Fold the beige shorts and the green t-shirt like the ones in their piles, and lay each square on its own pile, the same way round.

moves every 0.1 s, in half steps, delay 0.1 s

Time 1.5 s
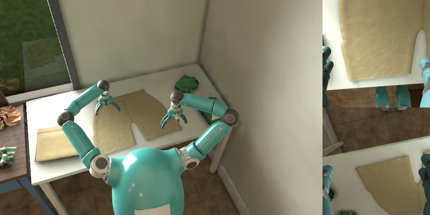C549 R538831502499600500402499479126t500425646i512574647m488574647e606774472 L431851542501600500598499521126t500575645i512426647m488426647e387799482

hold
B500501498
B499505493
B499509486
B499514479
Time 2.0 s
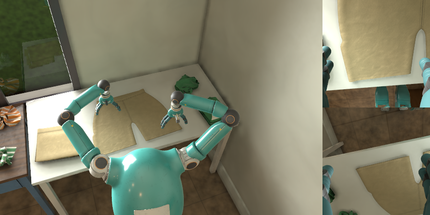C549 R538831502499600500402499481126t500425646i512574647m488574647e606774471 L432851543501600500598499520126t500575645i512426647m488426647e387799482

B498519472
B497523466
B497526460
B498530455
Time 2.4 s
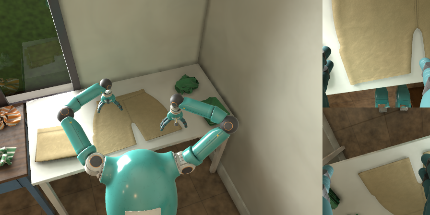C549 R537831495499600500401499490126t500425646i512574647m488574647e603774460 L435851546501600500599499511126t500575645i512426647m488426647e385799489

B498533452
B497535448
B497536445
B497537444
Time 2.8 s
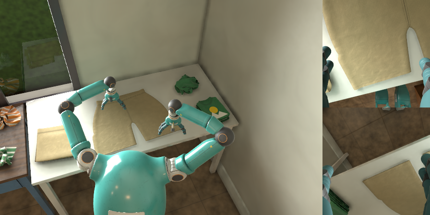C549 R534831485499600500400499505126t500425646i512574647m488574647e594774441 L441851551501600500600499496126t500575645i512426647m488426647e383799501

B497538443
B497538443
B498537444
B498535446
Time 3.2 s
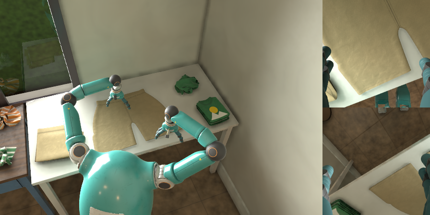C549 R529830474499600500402499522126t500425646i512574647m488574647e581774421 L448851555501600500598499479126t500575645i512426647m488426647e383799516

B497534449
B497531453
B497528457
B498525462
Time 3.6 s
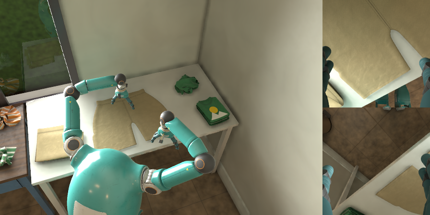C549 R524830466499600501407499536126t500425646i512574647m488574647e566774404 L456851557501600500593499464126t500575645i512426647m488426647e386799529

B498522468
B498517475
B499513481
B499508487
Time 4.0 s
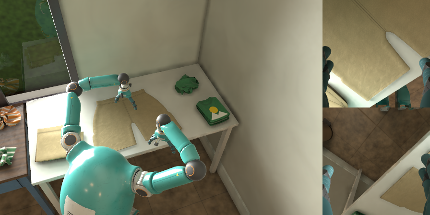C549 R520830461500600500410499544126t500425646i512574647m488574647e556774395 L460851558501600500590499456126t500575645i512426647m488426647e388799537

hold
hold
hold
L489500504500498500500t500492500i500508500m500508500
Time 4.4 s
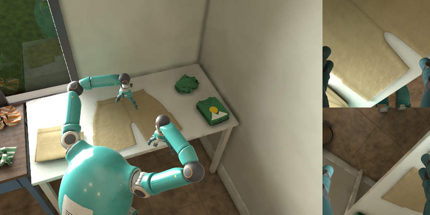C549 R519831460500600501411499546126t500425646i512574647m488574647e553774393 L461851558501600500589499455126t500575645i512426647m488426647e389799539

L478500513500494500500t500488500i500512500m500512500
L471500516500492500500t500489500i500511500m500511500
L469502515500490500500t500491500i500511500m500511500
L465502517500490500500t500493500i500511500m500511500
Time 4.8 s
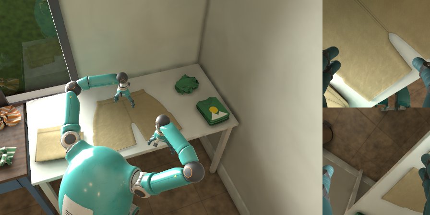C549 R519831460500600500411499546126t500425646i512574647m488574647e553774393 L457851561501600500591499459108t500563646i512438647m488438647e386799539

L462504520500488500500t500494500i500511500m500511500
L458504524500488500500t500494500i500511500m500511500
L453506525500486500500t500494500i500511500m500511500
L447508528500484502500t500493500i500511500m500511500
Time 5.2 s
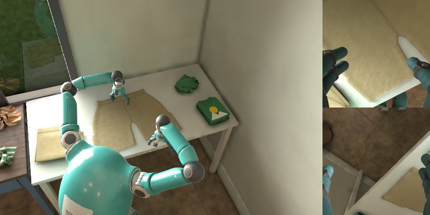C549 R519831460499600500411499546126t500425646i512574647m488574647e553774393 L448852565501600500594499467087t500555646i512451647m488451647e379800538

L443510529500482502500t500492500i500511500m500511500
L440514533500478500500t500491500i500512500m500512500
L437516537500476500500t500491500i500511500m500511500e461506490
L437520539500476500500t500491500i500505500m500505500e467504491
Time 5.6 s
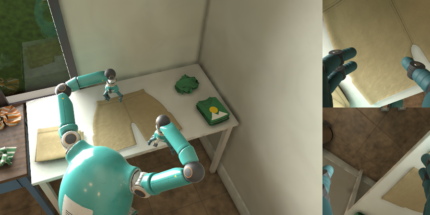C549 R519831460499600500411499546126t500425646i512574647m488574647e553774393 L436855572501600500598499481064t500546646i512465647m488465647e371802537

L437524539500476500500t500491500i500505500m500505500e467508491
L439528539502474502500t500489500e469512491
L441532537502474502500t500497499i500505499m500505499e477512494
L447534538500472500500t500489497i500510497m500510497e481512495
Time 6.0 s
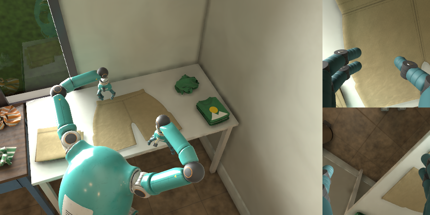C549 R519831460499600501411499546126t500425646i512574647m488574647e553774393 L422860580500600500600500500046t500534646i512471647m488471647e364803535

L452534537500472500500t500496499i500502499m500502499
L458536536500474500500t500490498i500504499m500504499
L462538534502474500500t500501501i500495501m500495501
L469536531502476500500
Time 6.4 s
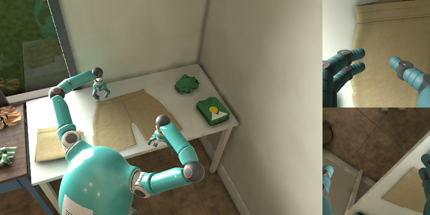C549 R519831460499600501411499546126t500425646i512574647m488574647e553774393 L412868588501600500598500520033t500527644i512476645m488476645e361806534

L473534528500478502500
L479534527500480502500i500498501m500498501
L484532524500480500500
L489530520502488500500
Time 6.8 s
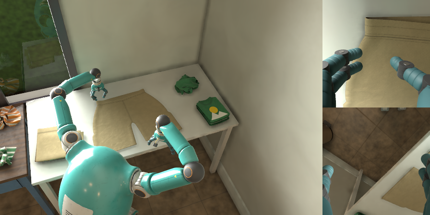C549 R519831460500600501411499546126t500425646i512574647m488574647e553774393 L407875594500600500593500536041t500530645i512471646m488471646e361810535

L491530519502494500500
L494532515
L494532513500500500500
L494528509
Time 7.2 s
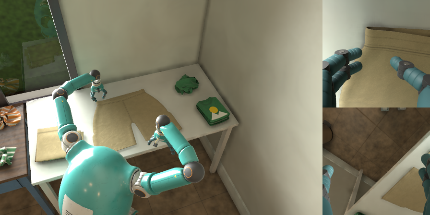C549 R519831460500600500411499546126t500425646i512574647m488574647e553774393 L405882598500600500591500541041t500530645i512471647m488471647e363813537

L497526508
L499522508
L499520508
hold
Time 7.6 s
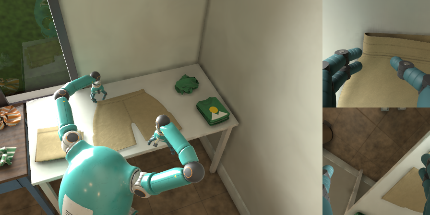C549 R519831460500600500411499546126t500425646i512574647m488574647e553774393 L404887600500600500592500540041t500530645i512471647m488471647e364816538

hold
L500500500
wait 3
R502498500502498502500
R504496501504496503500e504504490
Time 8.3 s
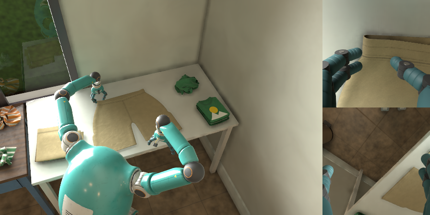C549 R519831460500600500411499546126t500425646i512574647m488574647e553774393 L404888600500600500592500540041t500530645i512471647m488471647e365817538

R506496501506494503500e502504486
R508494501507492505500
R510494504509490508500e509514481
R512492504511488510500e508514477
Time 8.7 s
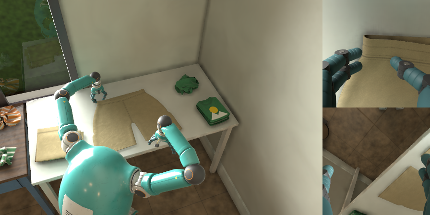C549 R520830460497600504409495542126t500425646i512574647m488574647e555776391 L404888600500600500592500540041t500530645i512471647m488471647e365816538

R512490504513484510500e512520476
R511490506515482510500e516526476
R511490508517480511500e516528476
R511490508518476511500e520532477
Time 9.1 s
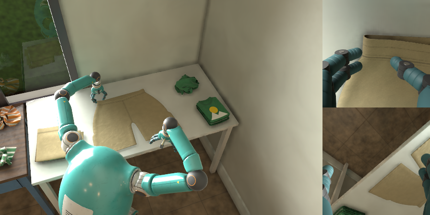C549 R523827462487598514406483528126t500425646i512574647m488574647e558782385 L404888600500600500592500540041t500530645i512471647m488471647e365817538

R509490509520472511500e522536479
R506490513522470512500e523538483
R503490517524468512500e526542490
R501490518526464512500e527544494
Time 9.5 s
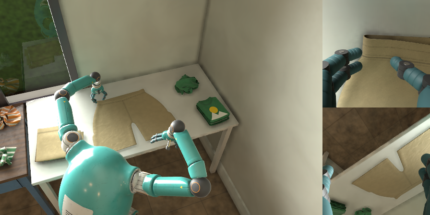C549 R524825464476594524404473508126t500425646i512574647m488574647e562788382 L404888600500600500592500540041t500530645i512471647m488471647e365817538

R497492520528462513500e528548502
R490490523529460511500e527544510
R484490526531458509500e529542521
R481492527531456507500e526540528
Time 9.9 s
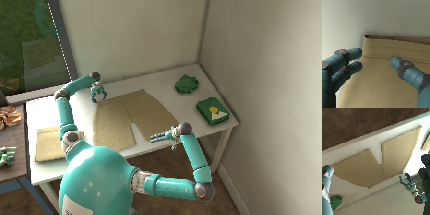C549 R523823469459585533409467474126t500425646i512574647m488574647e568798382 L404888600500600500592500540041t500530645i512471647m488471647e365816538

R477494529530454505500e527538537
R473498530528454500500e524530542
R470504534527454496500e521524556
R473512532521456493500e519520560
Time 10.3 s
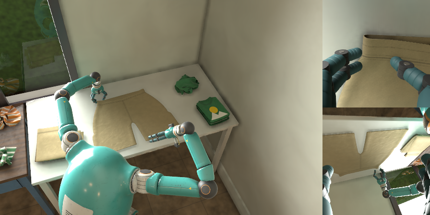C549 R517822475445576535425473439126t500425646i512574647m488574647e573806390 L404888600500600500592500540041t500530645i512471647m488471647e365817538

R475520530518456489500e516518565
R475528528513458484500e510506566
R475534528510460477500e505498570
R477538527506460473500e501492571
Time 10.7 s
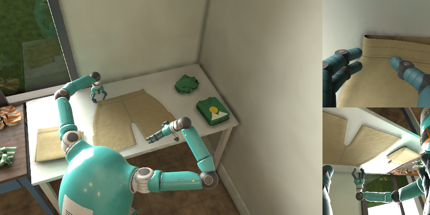C549 R511826481441576526448488415126t500425646i512574647m488574647e576809404 L404888600500600500592500540041t500530645i512471647m488471647e365816538

R482540523505462470500e495488570
R484540522503464470500e487478571
R487536520501466468500e483472566
R489530518501466468500e481466558
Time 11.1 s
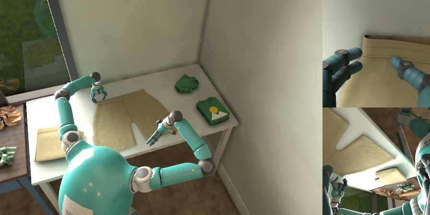C549 R507835486452587513474500403126t500425646i512574647m488574647e575806420 L404888600500600500592500540041t500530645i512471647m488471647e365817538

R494528515501468468500e477466553
R498524514499472469500e476466547
R502520512499474469500e475464541
R504516511500478472500e476470535
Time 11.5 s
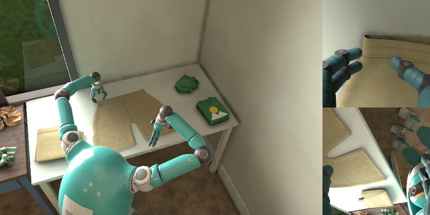C549 R506841490472596504498504400126t500425646i512574647m488574647e570799432 L404888600500600500592500540041t500530645i512471647m488471647e365816538

R504512511500482476500e477472529
R505508509500484478500e478472523
R507506507499486482500e481476517
R505504505498490486500e486482514
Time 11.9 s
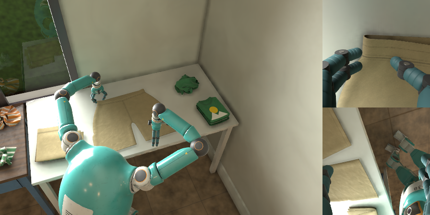C549 R508844492491600501514502401126t500425646i512574647m488574647e565793438 L404888600500600500592500540041t500530645i512471647m488471647e365816538

R506502503500494490500
R504502503501496492500
hold
hold
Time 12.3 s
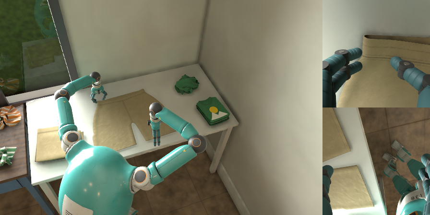C549 R509845493500600500520500402126t500425646i512574647m488574647e563790440 L404888600500600500592500540041t500530645i512471647m488471647e365816538

R493500503500496500500t500501500i500499500m500499500
R487500506500492500500t500510500i500490500m500490500
R484500510500490500500t500512500i500488500m500488500
R484500510500490500500t500511499i500489499m500489499
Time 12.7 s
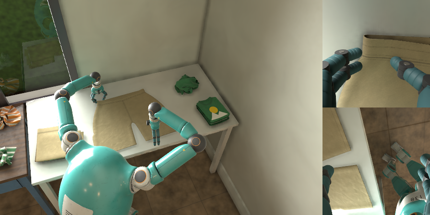C549 R508845493500600500523500403125t500428646i512571647m488571647e562790442 L404888600500600500592500540041t500530645i512471647m488471647e365816538

R482500509500488500500t500508499i500490499m500490499
R480500509500488500500t500506500i500489500m500489500e487494516
R480502511500488502500t500506500i500488500m500488500e487494516
R476502512500486502500t500506500i500488500m500488500
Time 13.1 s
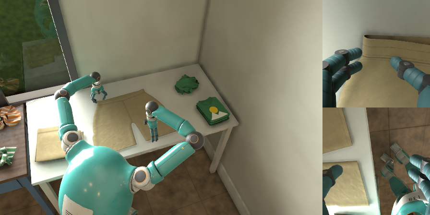C549 R504845495500600500531500405097t500441645i512556646m488556646e560789446 L404888600500600500592500540041t500530645i512471647m488471647e365816538

R474502512500482500500t500507500i500488500m500488500
R472504512500482500500t500508500i500488500m500488500
R468504513500480500500t500508500i500488500m500488500
R466506513500478500500t500509500i500488500m500488500
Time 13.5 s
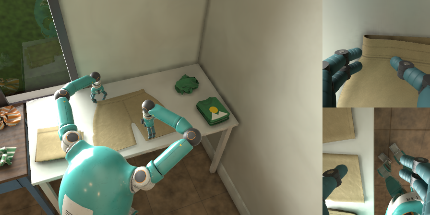C549 R498845498500600500542500409075t500449646i512541647m488541647e557789451 L404888600500600500592500540041t500530645i512471647m488471647e365816538

R462508512500476500500t500509500i500495500m500495500
R459510514500474500500t500509500i500495500m500495500
R455512513500474500500t500511500
R452512511500472500500t500502500
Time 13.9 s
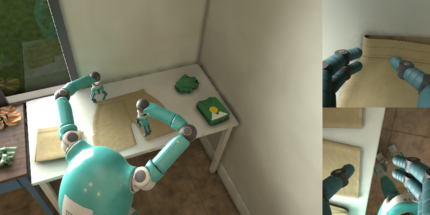C549 R489847501500600500560500420053t500461646i512531647m488531647e550791460 L404888600500600500592500540041t500530645i512471647m488471647e365816538

R450514510500468500500t500511498i500490498m500490498
R448516510500468500500t500505500i500499500m500499500
R446520508500468500500t500505500e462502532
R444520505502466502500e463504531
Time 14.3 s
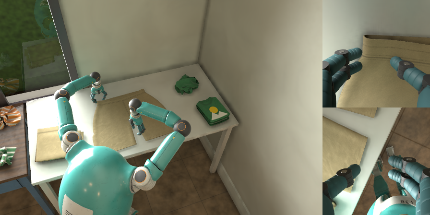C549 R480850503500600499575499433039t500469645i512525646m488525646e544792466 L404888600500600500592500540041t500530645i512471647m488471647e365816538

R443522503502464502500
R441524503500464500500
R441526501500466500500
R441526499500466500500
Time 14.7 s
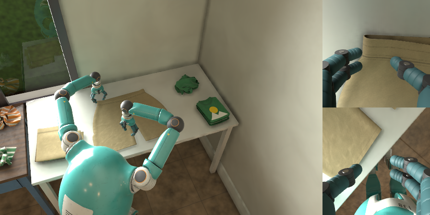C549 R467855503500600500590500455041t500470645i512529647m488529647e535794473 L404888600500600500592500540041t500530645i512471647m488471647e365816538

R442528497500466500500
R442530495500466500500
R444530493500466502500
R444528493500466502500
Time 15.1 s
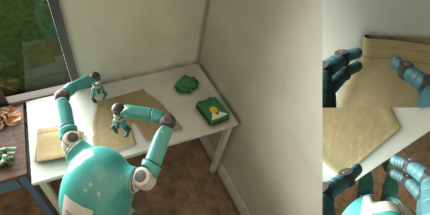C549 R454861503501600500598499480041t500470645i512529647m488529647e525798480 L404888600500600500592500540041t500530645i512471647m488471647e365816538

R446528493502468500500
R449528492502470500500
R453528490500474500500
R457526489500476500500
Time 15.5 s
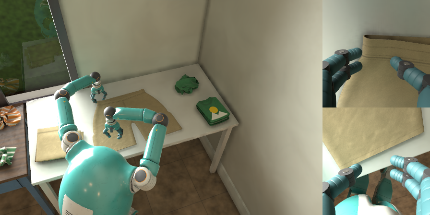C549 R443867501500600500600500504041t500470645i512529647m488529647e516802485 L404888600500600500592500540041t500530645i512471647m488471647e365816538

R459528489500478500500
R461532488500482500500
R464534486500484502500
R466534486500484502500
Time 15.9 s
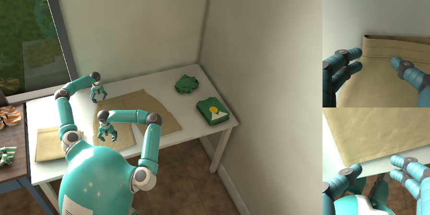C549 R434873498500600500598500520041t500470645i512529647m488529647e507806487 L404888600500600500592500540041t500530645i512471647m488471647e365816538

R470532487500486500500
R474530488500488500500
R476528488500490500500
R478526488500490500500
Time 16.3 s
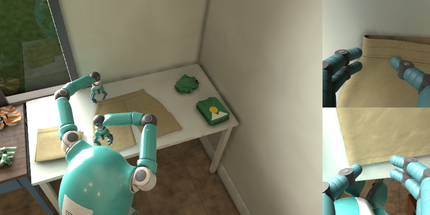C549 R427880496500600500595500530041t500470645i512529647m488529647e501810489 L404888600500600500592500540041t500530645i512471647m488471647e365816538

R481524491500490500500
R481522491500492500500
R483520491500492500500
R485518492500492500500
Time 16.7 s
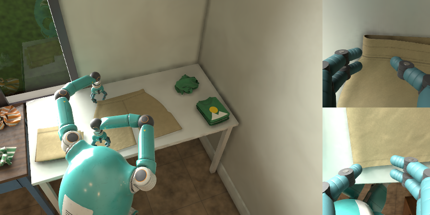C549 R423886493500600499593500537041t500470645i512529647m488529647e496813489 L404888600500600500592500540041t500530645i512471647m488471647e365816538

R491510494
hold
R500500500
hold
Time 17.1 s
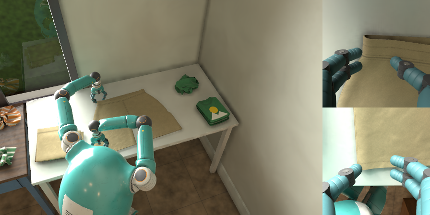C549 R420888492500600500591500540041t500470645i512529647m488529647e494815489 L404888600500600500592500540041t500530645i512471647m488471647e365816538

hold
R500504502 L502504500
R499508504 L504508503
R499514508502500502500 L508514503
R498520510 L510520504
R499524508 L507524505
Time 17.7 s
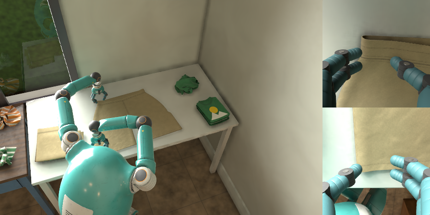C549 R420890493500600500591500540041t500470645i512529647m488529647e494816489 L405890601500600500592500540041t500530645i512471647m488471647e366817539

R497528506e492510501 L505526505
R497526504 L504526503
R500522500 L500524500
R500516500 L498518500
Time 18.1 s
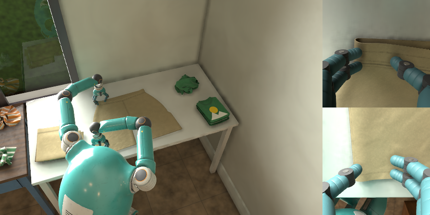C549 R420895494499600500592500540041t500470645i512529647m488529647e493818490 L406895602500600500592500540041t500530645i512471647m488471647e368820540

R500512500 L500512500
hold
hold
Lm500499500
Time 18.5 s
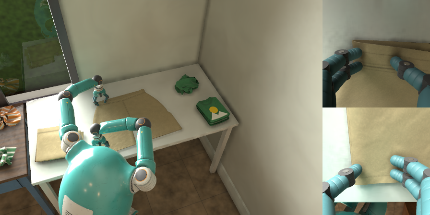C549 R420898494499600500591500540041t500470645i512529647m488529647e493820490 L406897602500600500591500540041t500530645i512471647m488471647e368821540

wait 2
Li500499500
R500500502
R499500504
Lt500501501
Lm500499501
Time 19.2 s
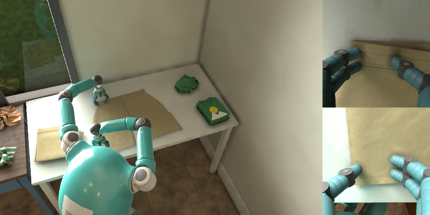C549 R420898494499600500592501540041t500470645i512529647m488529647e493820490 L406897602499600500591500540041t500530645i512471646m488471646e368821540

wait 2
R500506500
R500508500 Li500500501
R500506502
hold
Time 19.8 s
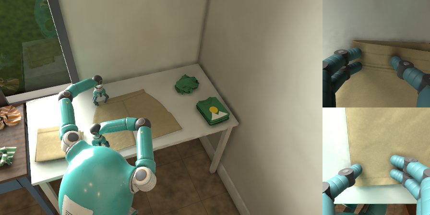C549 R420899494499600500591500540041t500470645i512529647m488529646e492820490 L406897602500600500592500540041t500530646i512471647m488471647e368821540

hold
Rt500505500i500495500m500495500 Lt500495500i500505500m500505500
Lt500494500
Rt500505500 Li500505500m500505500
Rt500505500i500495500m500495500 Lt500494500i500505500m500505500
Rt500505500i500495500 Lt500494500i500505500m500505500
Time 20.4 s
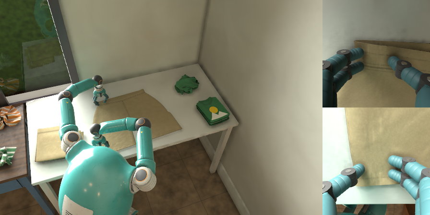C549 R420899495500600501592500540033t500475645i512525646m488525646e492820490 L406897602500600500592500540034t500526646i512475647m488475647e368821540

Rt500505500i500495500m500495500 Lt500494499i500505500m500505500
Rt500505500i500495500m500495500 Lt500493499i500505500m500505500
Rt500505500i500495500 Lt500494499i500505500m500505500
Rt500505500i500495500m500495500 Lt500494500i500505500m500505500
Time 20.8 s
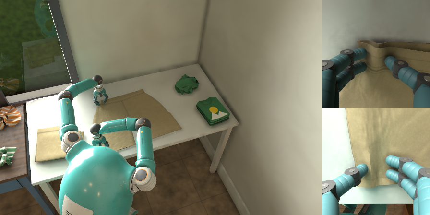C549 R420899495500600501592500540024t500480645i512521647m488521647e492820490 L406897602500600500592500540023t500520646i512480647m488479646e368821540

Rt500505500i500495500m500495500 Lt500495500i500505500m500505500
Rt500505500i500494500m500495500 Lt500495500i500505500m500505500
Rt500505500i500494500m500495500 Lt500494499i500505500m500505500
R500504498t500505500i500494500m500494500 Lt500494499i500505500m500505500
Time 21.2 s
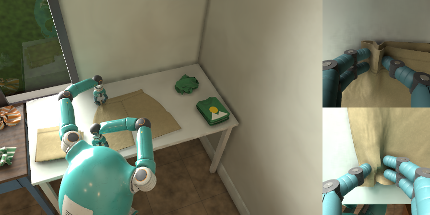C549 R420899495500600501592500540016t500485646i512518647m488518647e492820490 L406897602500600500592500540015t500516646i512484646m488483646e368821540

Rt500506500i500493500m500494500 Lt500494500i500505500m500505500
Rt500506499i500493499m500494499 Lt500495500i500505500
Rt500506499i500493499m500494499 Lt500495500i500505500m500505500
Rt500507499i500498499m500494499 Lt500499499i500505500m500505500
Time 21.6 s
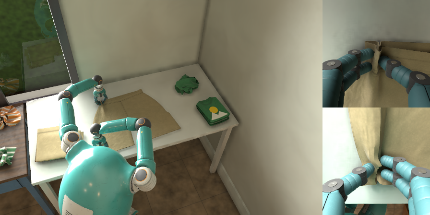C549 R420898495499600501592500540007t500489646i512514648m488514647e493820490 L406897602500600500592500540006t500511646i512489647m488487647e368821540

Rt500504500m500495500 Li500505500m500505500
Rt500501499m500495500 Lt500499499i500506499m500501499
Rm500493499 Li500506499
Rt500508497i500494498m500494498 Li500502499m500502499
